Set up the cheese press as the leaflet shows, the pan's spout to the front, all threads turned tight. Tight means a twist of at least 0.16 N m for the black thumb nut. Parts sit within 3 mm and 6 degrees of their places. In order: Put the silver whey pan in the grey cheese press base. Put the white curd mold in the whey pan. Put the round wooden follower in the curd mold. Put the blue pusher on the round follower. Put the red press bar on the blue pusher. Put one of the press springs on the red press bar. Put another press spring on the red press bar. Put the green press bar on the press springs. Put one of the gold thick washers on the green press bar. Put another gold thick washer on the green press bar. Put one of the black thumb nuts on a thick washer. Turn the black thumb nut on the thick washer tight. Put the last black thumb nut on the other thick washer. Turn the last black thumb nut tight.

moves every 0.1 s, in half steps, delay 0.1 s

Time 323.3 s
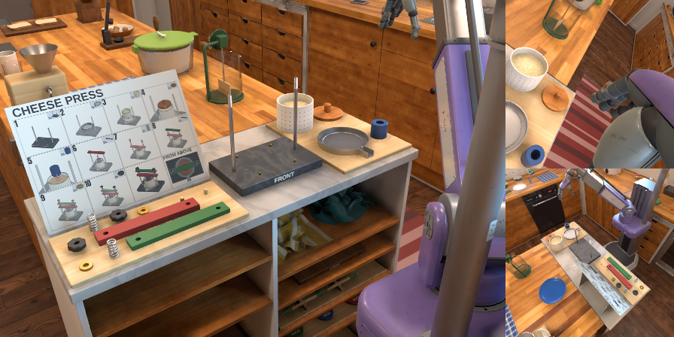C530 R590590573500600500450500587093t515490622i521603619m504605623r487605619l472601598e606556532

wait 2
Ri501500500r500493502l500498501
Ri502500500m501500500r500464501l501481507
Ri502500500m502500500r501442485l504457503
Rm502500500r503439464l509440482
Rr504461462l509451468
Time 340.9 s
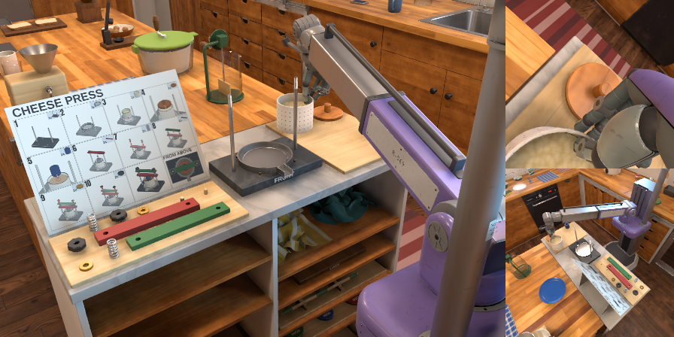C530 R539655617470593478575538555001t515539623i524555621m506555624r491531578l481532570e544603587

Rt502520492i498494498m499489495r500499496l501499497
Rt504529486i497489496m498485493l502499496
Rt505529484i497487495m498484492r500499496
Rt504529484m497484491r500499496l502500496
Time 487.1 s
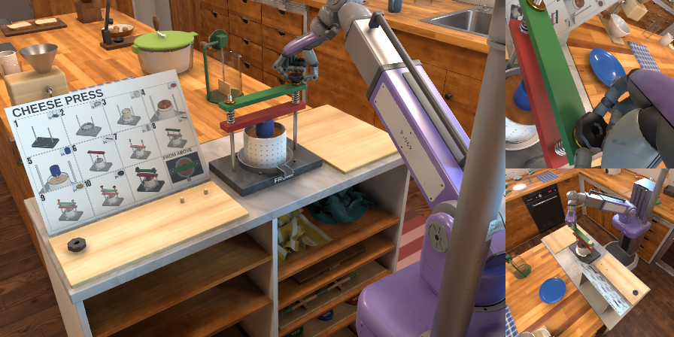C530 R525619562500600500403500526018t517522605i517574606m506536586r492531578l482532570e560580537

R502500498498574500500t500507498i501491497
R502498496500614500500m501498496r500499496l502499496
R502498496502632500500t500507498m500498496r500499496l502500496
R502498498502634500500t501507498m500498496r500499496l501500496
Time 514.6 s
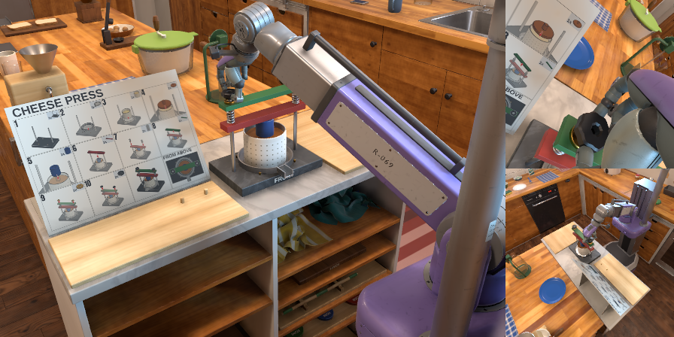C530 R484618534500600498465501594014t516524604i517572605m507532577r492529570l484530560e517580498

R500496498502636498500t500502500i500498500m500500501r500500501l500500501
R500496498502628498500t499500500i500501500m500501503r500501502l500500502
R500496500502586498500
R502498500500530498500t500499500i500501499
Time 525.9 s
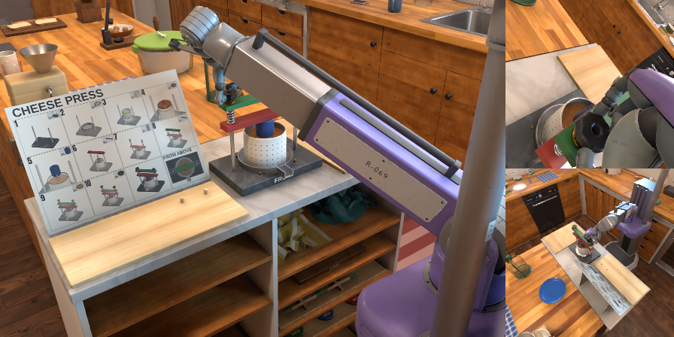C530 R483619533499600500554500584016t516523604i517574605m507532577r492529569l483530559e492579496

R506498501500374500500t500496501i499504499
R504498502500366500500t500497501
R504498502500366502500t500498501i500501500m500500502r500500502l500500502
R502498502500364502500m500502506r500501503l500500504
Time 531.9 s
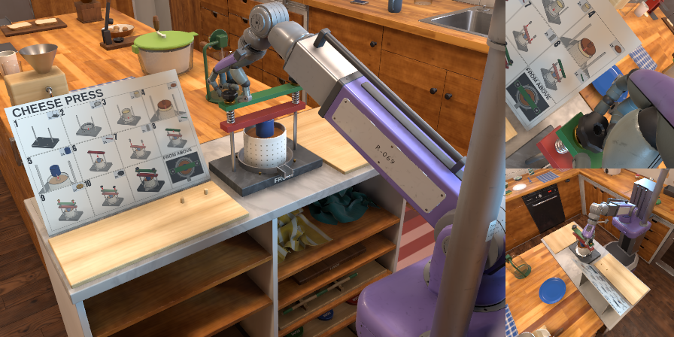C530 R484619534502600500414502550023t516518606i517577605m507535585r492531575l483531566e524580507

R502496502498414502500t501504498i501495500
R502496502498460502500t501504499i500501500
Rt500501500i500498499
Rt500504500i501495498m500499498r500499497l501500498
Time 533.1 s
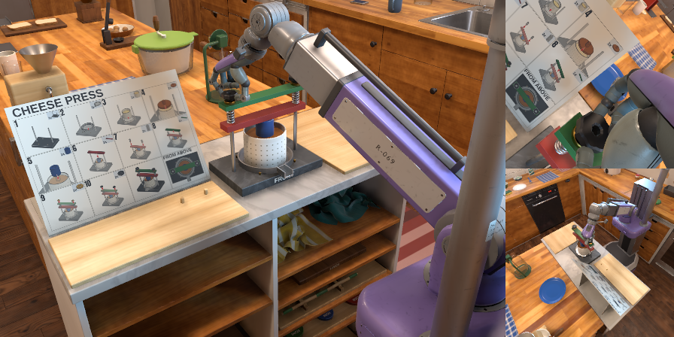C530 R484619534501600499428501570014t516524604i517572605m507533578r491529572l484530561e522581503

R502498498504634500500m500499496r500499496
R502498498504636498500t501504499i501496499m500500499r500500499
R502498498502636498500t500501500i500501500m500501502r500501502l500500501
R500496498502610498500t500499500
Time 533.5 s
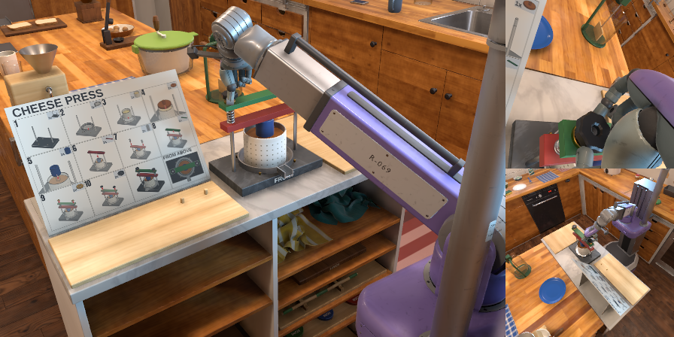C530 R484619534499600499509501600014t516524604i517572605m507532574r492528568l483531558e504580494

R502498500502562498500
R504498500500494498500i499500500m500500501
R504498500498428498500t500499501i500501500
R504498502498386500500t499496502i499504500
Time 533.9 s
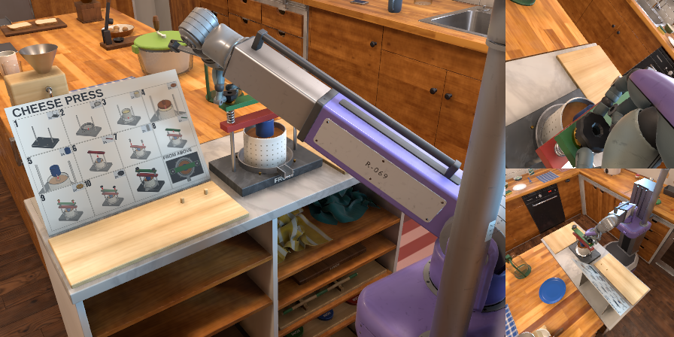C530 R483619534500600500551500586016t516523604i517574605m507533577r492529570l483531559e492580496

R504498502500368500500t499496502
R504498502500366502500
R504498502500364502500t500499500m500501504r500500503l500500505
R504498502500364502500m500502507r500501505l499501507
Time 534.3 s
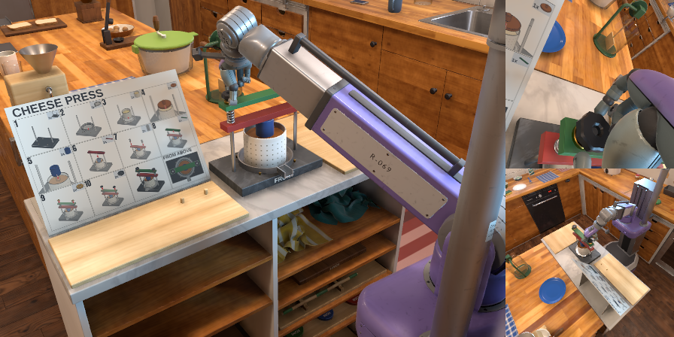C530 R484619534501600499474501597022t516519606i516578605m507533577r492529570l483531559e512580495

R502496502500366504500m500503508r500502504l499500504
R502496504498366504500t501503498i500497500m500503506r500502505l499502508
R500496504498364502500t501504498i500495500
R502496504498392502500t501504498
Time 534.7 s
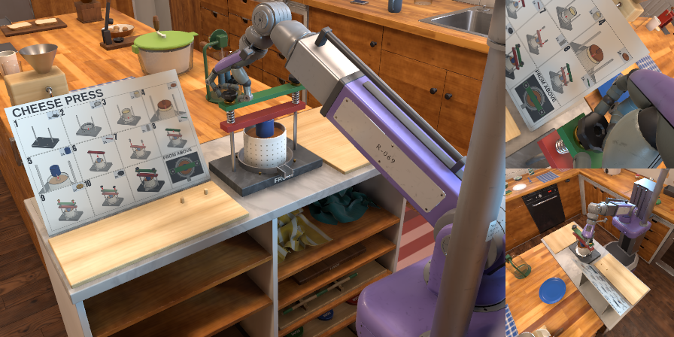C530 R484619534501600500409501540023t516519606i516578605m507536585r492531576l482531566e525580510

R502496502498438504500t501505499i501495500
Rt500499500i501495500
Rt500502500i500497499r500499499l500500499
R502498500500526500500t500505499i501494498m500498496r500499496l501499497
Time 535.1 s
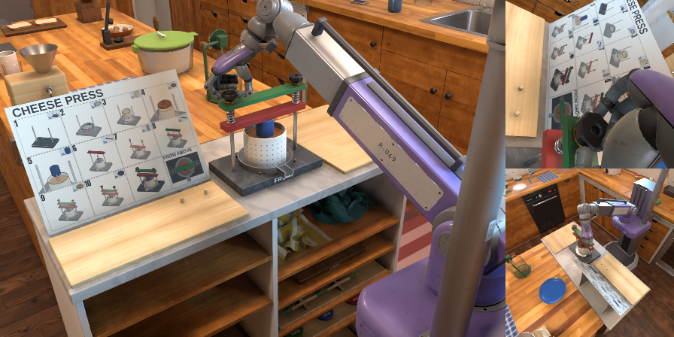C530 R483619534500600500400500493017t517523604i517573606m507536586r492532579l482532571e525580522

R504500500500574498500t500508498i501492497l502499496
R506498497500614498500i501493497m500498496r500499496l502499496
R504498498500632500500t501508498i501492497m500498496r500499496l502499496
R504498498502636502500m500498496r500499496l501499496
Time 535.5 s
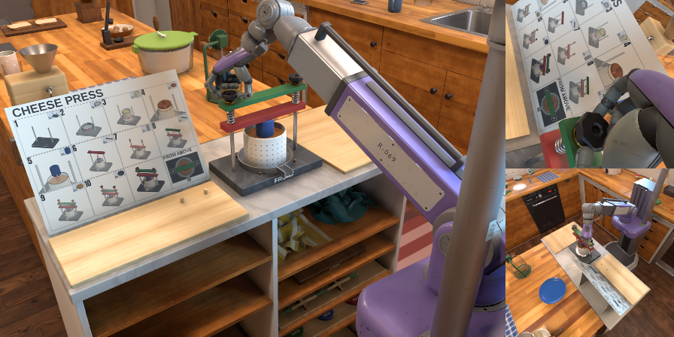C530 R484619534501600499405502532015t516524604i517572605m507535582r492531575l483531567e525580513

R504498498504634500500m500499496r500499496l501499496
R502498498504634500500m500499496r500499496l501499496
R502498498502634500500m500499496r500499496
R502496498502634500500m500499496r500499496l500500498
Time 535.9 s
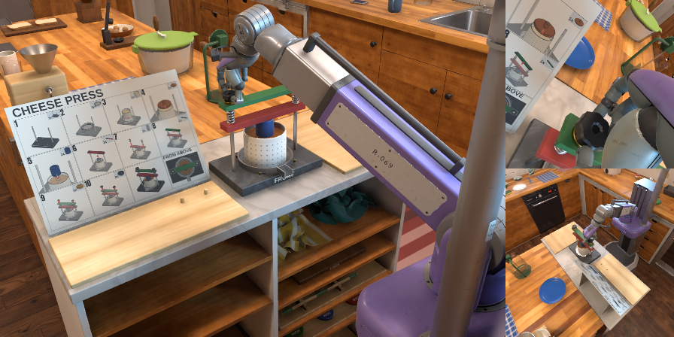C530 R484619534500600499465501594014t516524604i517572605m507533578r492529571l484530561e514581496

R500496498502636498500m500499496r500499496
R500496498502608498500
R502498500502562498500m500500497r500500496l500501499
R502496500
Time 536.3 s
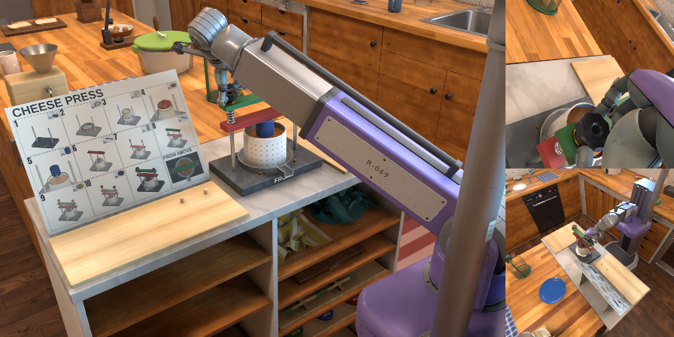C530 R483619533499600500547500588013t516524604i517573605m507532573r492528567l483530559e494580495

hold
Rm500501498r500500497l501501499
hold
hold
Rt501504499i501496499m500500501r500500499l500500501
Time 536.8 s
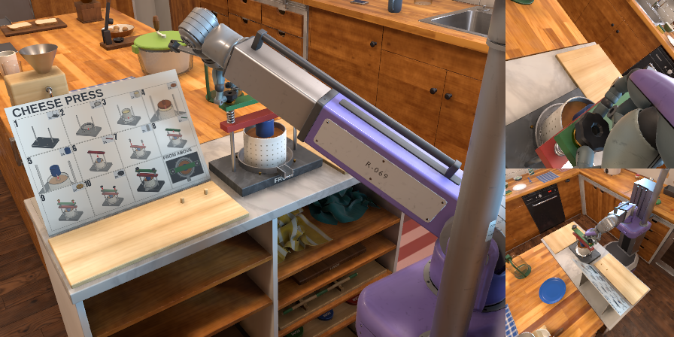C530 R483619533500600500555500584015t516524604i517573606m507532570r492528564l483531556e491580496

Rt501500500i500499500r500500501
Rt500499500i500501500
R502498500498492500500
R504498500498452500500t500499500i500501499
R504500502498406500500t501501499i500498499m499504516r499503513l499501514
R506498501500376500500t501505499i501494499m499503514r499502511l500501512
R506498501502376502500t500508498i501491498m500501507r499501504l500501506
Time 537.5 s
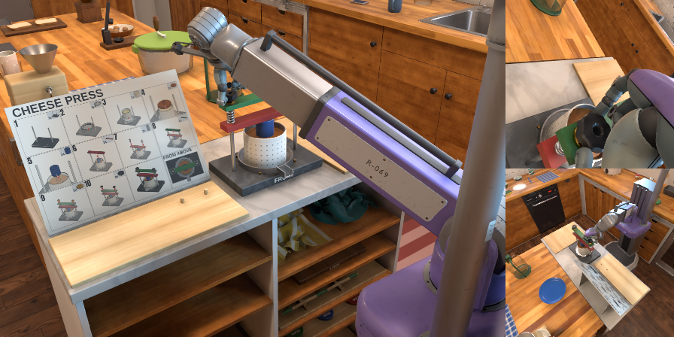C530 R483619533500600499528501596017t517522604i517575605m507533574r492529568l483531560e498580494

R506496499502414502500t500509498m501499496r500499496l501500497
Ri501492497m501498496r500499496
Rm500499496r500499496l502500496
R504498500500498502500m500499496r500499496l501500496
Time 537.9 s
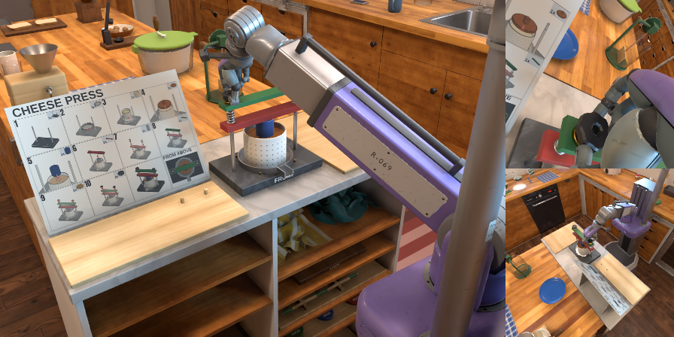C530 R484619534501600500471500596014t518524604i517573605m507533579r492530572l483531564e513581495

Rm500499496r500499496
Rm500499496r500499496l500500496
Rt499512496i502487495m500500496r500500496l500500498
Rt500517493i504481491
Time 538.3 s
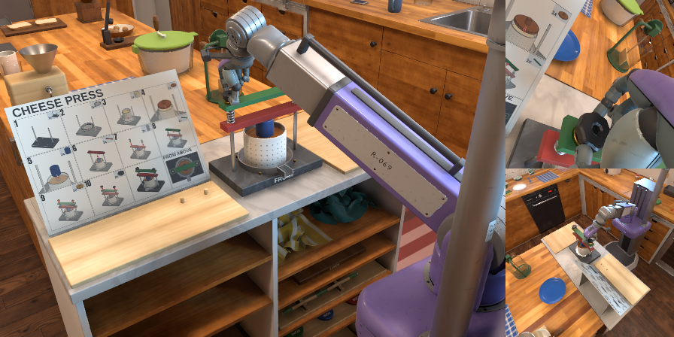C530 R484619534500600500470500595013t518525604i517573605m507532574r492528568l483531559e513581495

R504498502500508500500m500500497r500500497l501500499
R502498502500520500500t500518493i503481491r500500497
R502498500500524502500m500500498
hold
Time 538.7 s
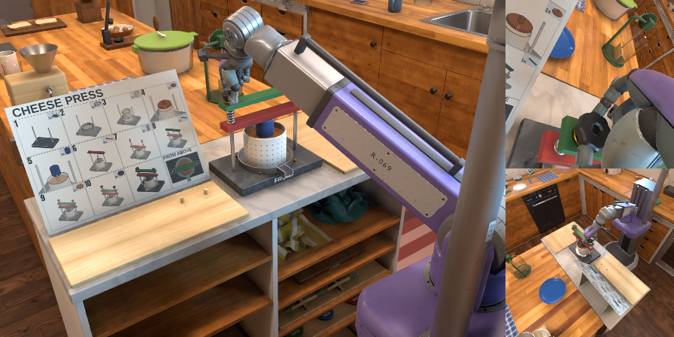C530 R483619534500600500477500597012t517525604i517572605m507532571r492528565l483531557e512581495

hold
hold
R504496502500514500500
R504496502500526500500
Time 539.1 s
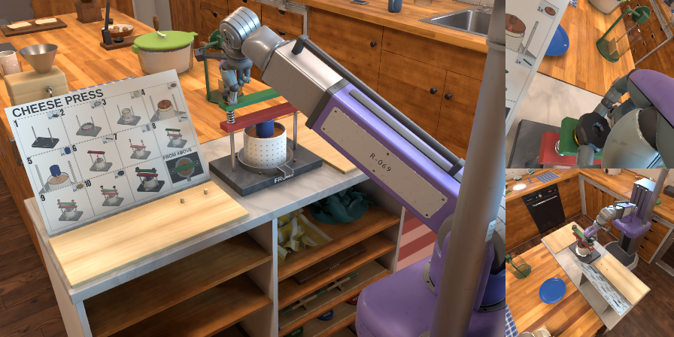C530 R483619533500600500482500598012t517525604i517572605m507532570r492528565l483531557e511581494

R504496502500522500500
hold
hold
R504498502500514500500
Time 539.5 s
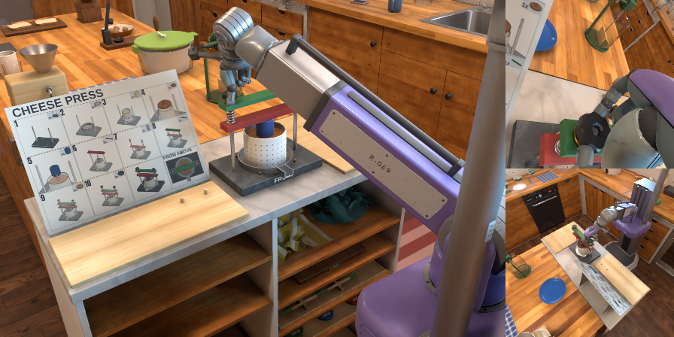C530 R483619534500600500493500600012t517525604i517572605m507532570r492528565l483531557e508581493

R504498502500526500500
R504496502500522500500
hold
hold
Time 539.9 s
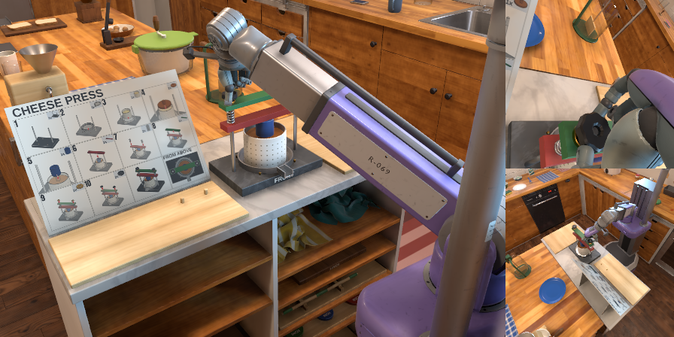C530 R483619534500600500505500600012t517525604i517572605m507532570r492528565l483531557e505580493

R506496501500514500500
R506496501500526500500
R504496502500524500500
hold
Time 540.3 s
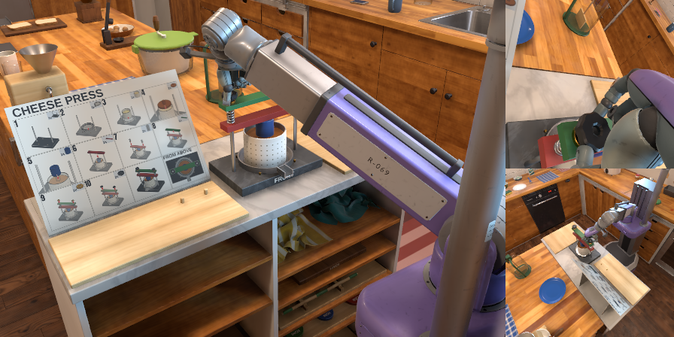C530 R483619534500600500515500599013t517525604i517572605m507532570r492528565l483531557e503580493

hold
hold
R506496499498512500500
R506496499498524502500
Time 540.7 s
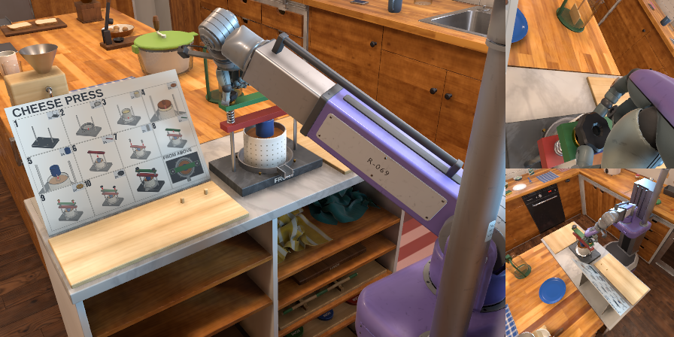C530 R483619534500600500518500598013t517525604i517572605m507532570r492528565l483531557e501580493

R504496500500522502500
hold
hold
R506496501
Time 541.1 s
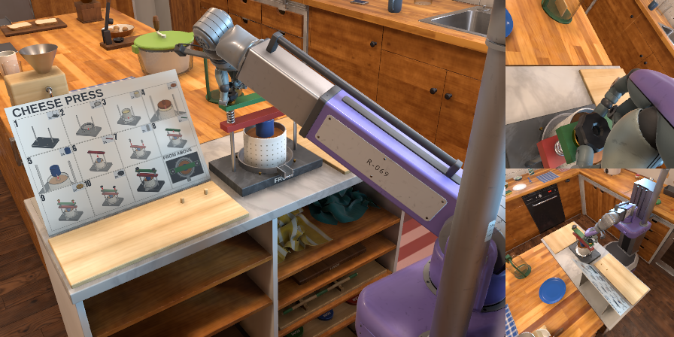C530 R483619534500600500529500596013t517525604i517572605m507532570r492528565l483531557e498580494

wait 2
R506496499500514500500
R506496499500524500500
R504496500500522500500
hold
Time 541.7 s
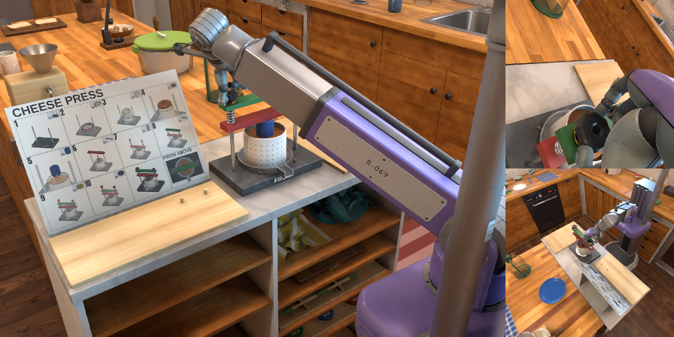C530 R483619533500600500538500593013t517525604i517572605m507532570r492528565l483531557e496580494

hold
hold
R506496499500514500500
R506496499500524500500
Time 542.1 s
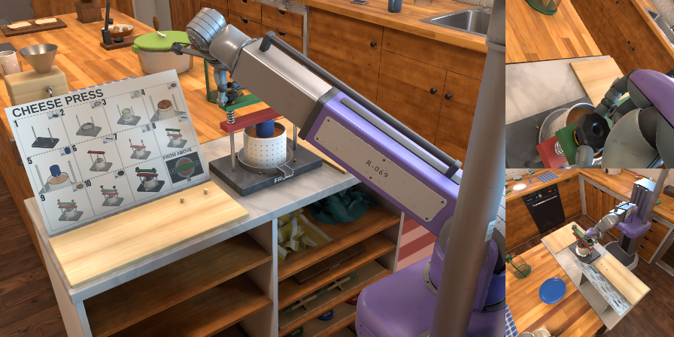C530 R483619533500600500541500591012t517525604i517572605m507532570r492528565l483531557e495580495

R506496499500522500500
hold
hold
hold
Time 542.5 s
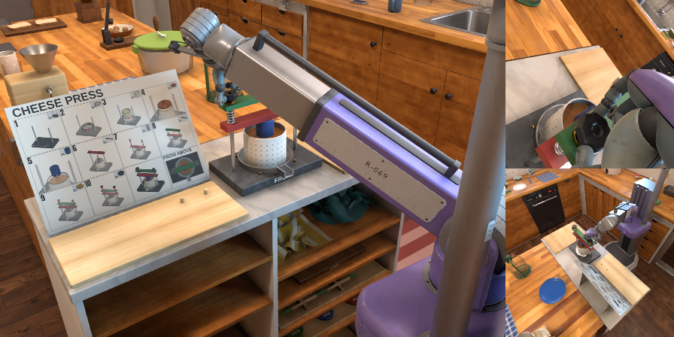C530 R483619533500600500551500586012t517525604i517572605m507532570r492528565l483531557e492580496

R504498500
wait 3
Rt500511496i502488495
R506496499t500502499i500498499r500500499
Rt500499500i500501500r500500501
R506496499r499500500
Rt499500500i500501500r500500499
Rt499500501i500501500r500500499
Rt498497502i499504500
Rt498497502
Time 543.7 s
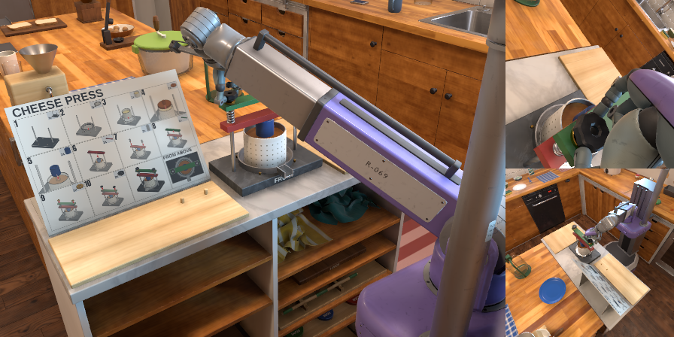C530 R484619533500600500551500586017t517522605i517575605m507532570r492528565l484531557e492580496

Rt498497501
Rt500499500m500500502r500500501l500500501
Rm500501508r500500504l499500506
Rt501500500m500502509r499502509l500499507
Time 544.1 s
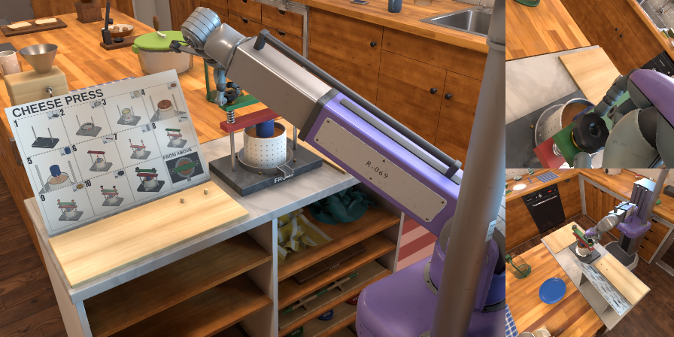C530 R484619534500600500551500586021t516519606i516578605m507532571r492528566l483531557e492579496

R502498500498482502500m500502509l499501508
R504498502498436500500t500499500m499503508r499501505l500501504
R506498501498394500500t501502499i501497500m499502508r499502505l499502507
R506498501500372502500t501504498i501495500
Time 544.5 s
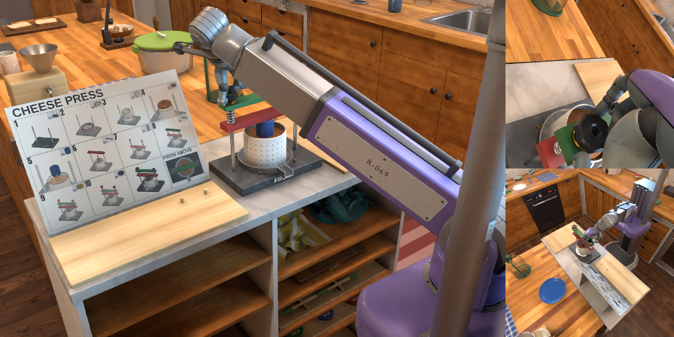C530 R484619534500600499528501596023t516519606i516578605m506535583r491530575l482531566e496579495

R504498500502386502500i501495500
R504496500502430502500t500504499i500495500
R502498500t500501500i500498499
Rt500503500i501495498m500500498r501499497l501500499
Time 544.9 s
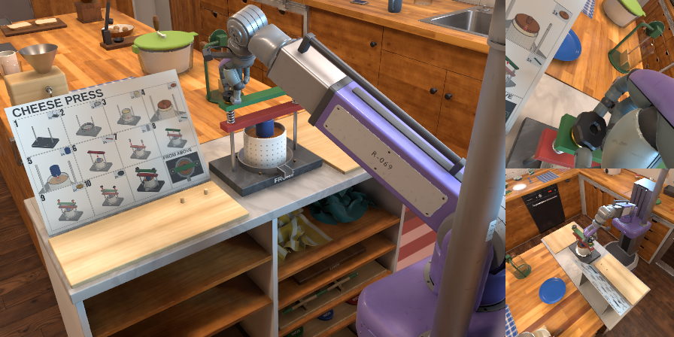C530 R484619534501600500466501594018t517522605i517574606m506536587r491532579l482532570e514580495

R502498500500500502500t500506499i501492497m501498496r501499496l502499496
Rt501508498i502490496m501498496
R502498500t501513496i503485494m500498496r500499496l501499496
R502500498t502517494i504481491m500498496r500499496l501499496
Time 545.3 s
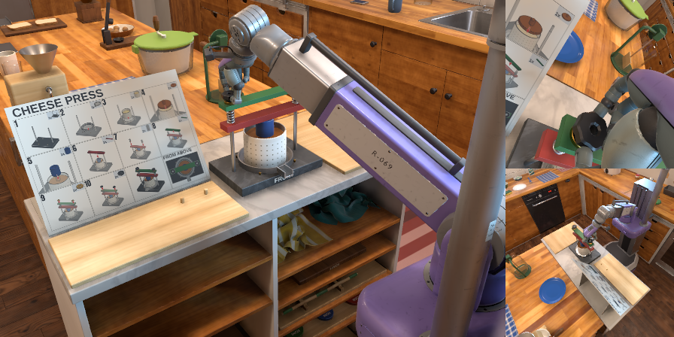C530 R484619534500600500466501594015t517523605i517573605m507534583r492531575l483531566e515581496

R500500498500512500500m500498496r500499496
R500498498500524500500t502517493i503480490m500499496r500499496l501500496
R500498498500522500500m500499496r500499496l501500496
Ri503481491m500499496r500499496
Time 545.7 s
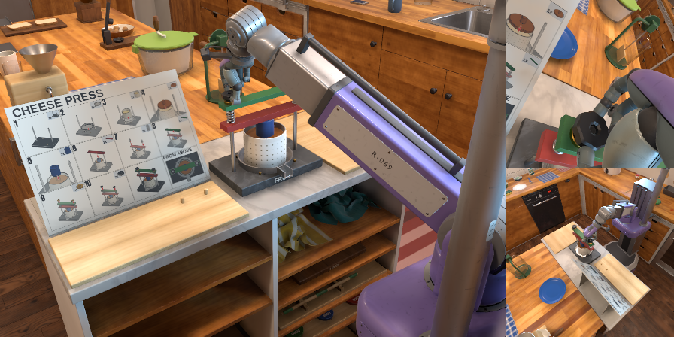C530 R484619534500600499475501597013t515524604i517572605m507532578r492529571l484531562e513581495

Rt504517494m500499496r500499496l500500497
Rm500500496r500499496
hold
Rm500500498r500500497l500501499
Rm500501498r500500497
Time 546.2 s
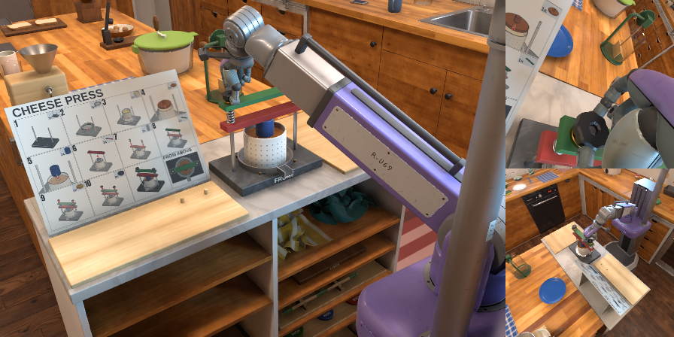C530 R484619534500600499477500597013t516524604i518572605m507532572r492528566l483531557e512581495

R500498498500506500500
R498498498500518500500
R498498498502524500500
R498498498502518500500
hold
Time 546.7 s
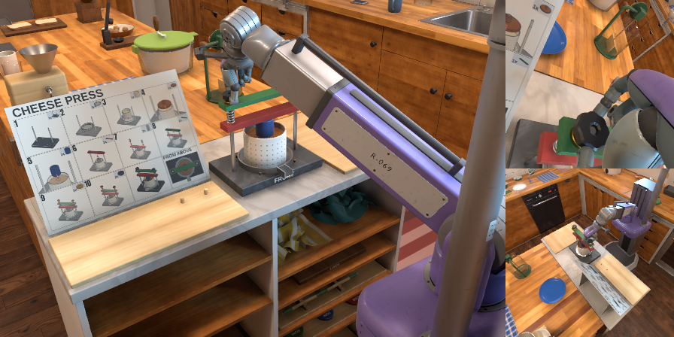C530 R484619534500600500486500599013t515524604i518572605m507533571r492528564l483531556e510581494

hold
R498498498500514498500
R496498496500524498500
R496498496500522500500
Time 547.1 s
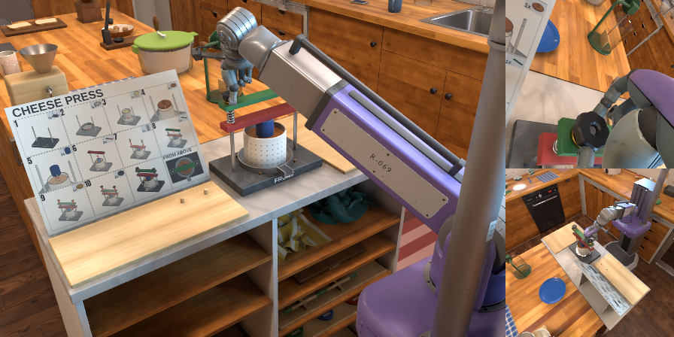C530 R484619534500600500492500600013t515524604i518572605m507533571r492528564l483531556e508581494

hold
hold
hold
R502498500t506517494m500500499r500501498
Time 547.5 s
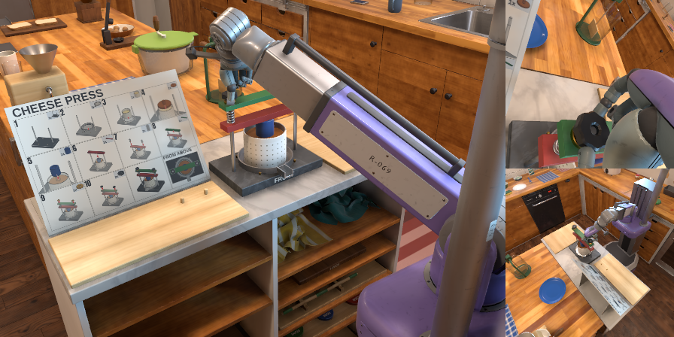C530 R484619534500600500501500600013t515524604i518572605m507533571r492528564l483531556e506581493

hold
hold
hold
Rt503516495i502483492
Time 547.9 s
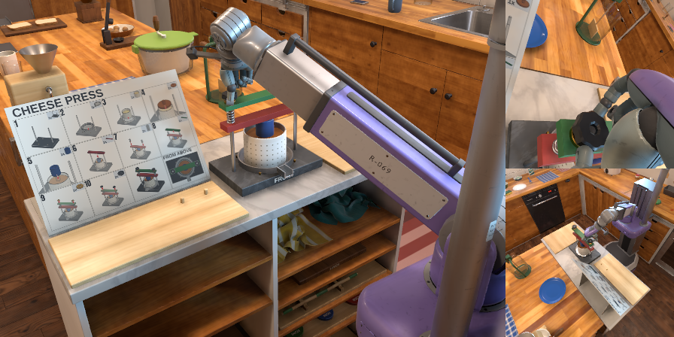C530 R484619534500600500501500600013t517524604i518572605m507533570r493529564l483531556e506581493

Rt502507498i501492497r500500499
Rt499500500i501500500r500500501
Rt500499500i501501500r499500500
Rr500500499
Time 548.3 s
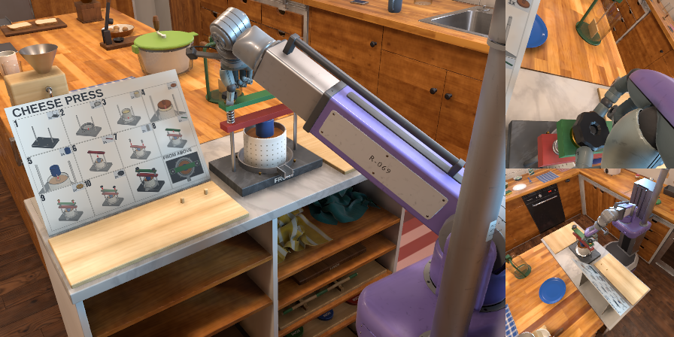C530 R484619534500600500501500600015t516523604i517574605m507533570r493529564l483531556e506581493

Rt500499500i500500499r500500499
Rt500498501i500501500m500500501r500500501
Rt500494502i499505499m500500504r500500503l500500502
Rt499492503i498507502m500502508l500500504
Rt499494502i498505502m500502509r499501508l500500509
Rt499498500i499501501m500503509r499501507l500500506
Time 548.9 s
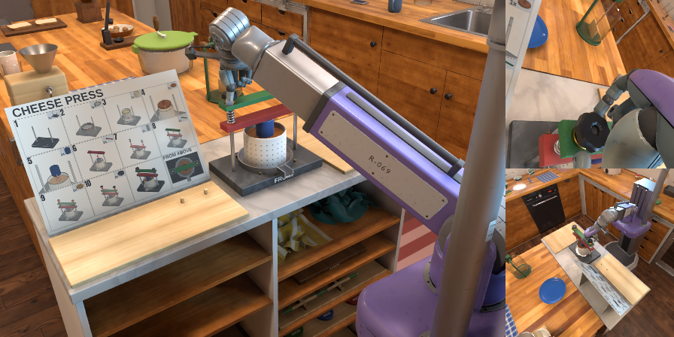C530 R484619534500600500501500600024t516517606i517579605m507533574r493529567l483531558e506581493

Rm500502508l499501508
Rt500501500m500502507r500501503l500501506
Rr500501503
Rr500501503l500501504
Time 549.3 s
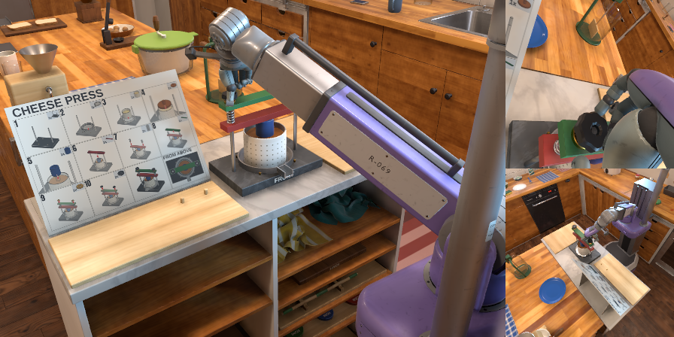C530 R484619534500600500501500600027t515516607i516580606m507536585r492530574l482532567e506581493

R502498500l500501502
R502498500500486500500t501503499i501497499
R498500500498448500500
R498500500498408500500t500501500i500500499l500500501
